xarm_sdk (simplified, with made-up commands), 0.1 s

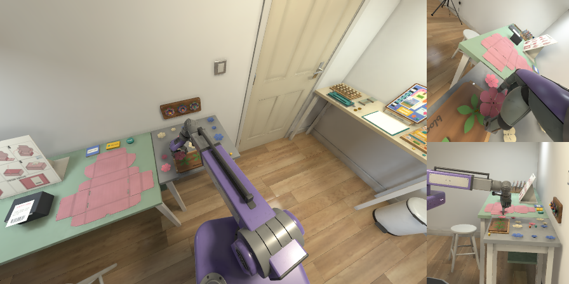R 560 296 79, 0 0 -100, -22 97 0, 36, tips 15 6 122, 15 79 123, 6 35 85, -9 31 76, -18 32 68. Base. Camera 32 160 816, 63 -10 -77, -15 -99 0
arm.set_servo_cartesian([560.2, 295.8, 79.2, -179.9, -0.1, -167.1])
arm.set_gripper_position(331)
arm.move_thumb(15.1, 5.7, 121.9)
arm.move_index(15.3, 78.6, 122.5)
arm.move_middle(6.5, 35.4, 84.6)
arm.move_ring(-8.8, 30.6, 76.1)
arm.move_little(-18.4, 31.9, 68.4)
base.move(0.0, 0.0, 0.0)

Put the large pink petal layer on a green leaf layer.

arm.set_servo_cartesian([554.3, 284.1, 74.1, -180.0, -0.1, -167.1])
arm.set_gripper_position(317)
arm.move_thumb(15.1, 6.7, 121.7)
arm.move_index(15.3, 77.0, 122.5)
arm.move_middle(6.4, 35.4, 84.4)
arm.move_ring(-9.0, 30.4, 75.8)
arm.move_little(-17.7, 32.1, 68.5)
base.move(-0.2, -0.2, 0.0)
